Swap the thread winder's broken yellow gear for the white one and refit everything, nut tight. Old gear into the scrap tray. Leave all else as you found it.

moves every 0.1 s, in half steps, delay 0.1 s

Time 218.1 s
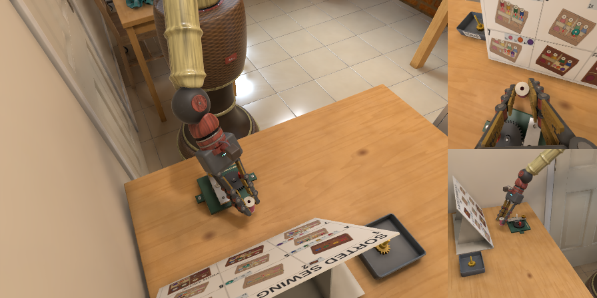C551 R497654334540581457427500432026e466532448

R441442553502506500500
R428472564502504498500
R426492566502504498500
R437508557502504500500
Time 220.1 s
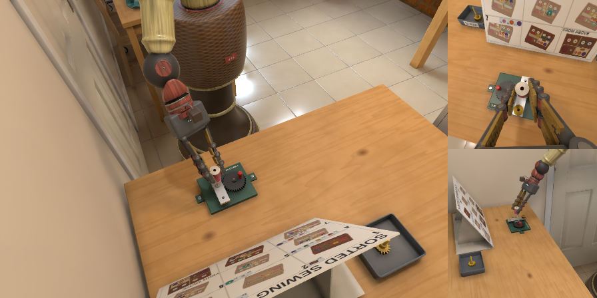C551 R478652353535581454423498437026e457521460

R500504504
R500504502
R500506502
R500506502
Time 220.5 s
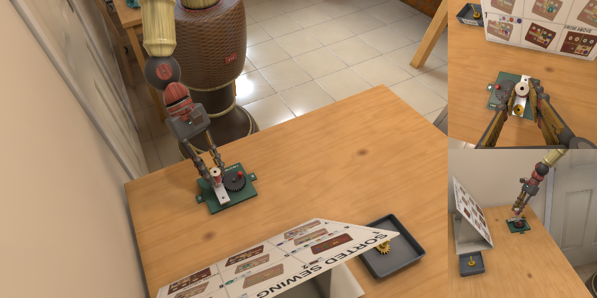C551 R477654353535581454423497437026e457523459

R500508504
R500506504
R502506504
R502506502
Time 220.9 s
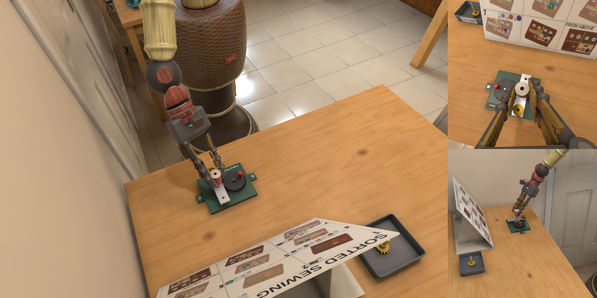C551 R477656353535581454423498437026e457524459

R500508502
R500506502
R500506504
R500506504
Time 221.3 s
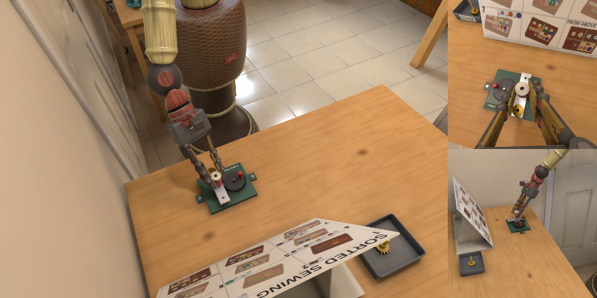C551 R477658353535581454423498437026e457526458

hold
hold
hold
R502496504500500500515
hold
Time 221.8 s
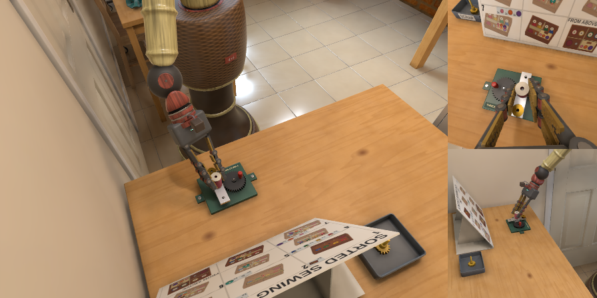C551 R477659353535581454423498437026e457527458

hold
R500496502
hold
hold
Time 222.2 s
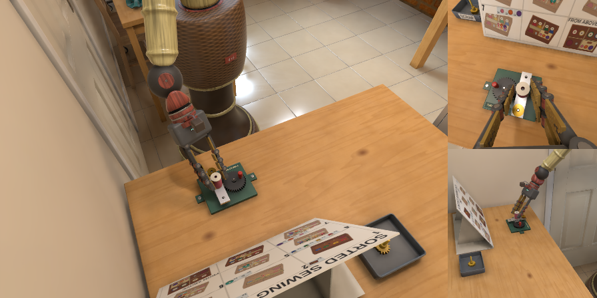C551 R477659353535581454423498437042e457527458

hold
hold
R495470509498500500506
R490442517498500500520
R483412524
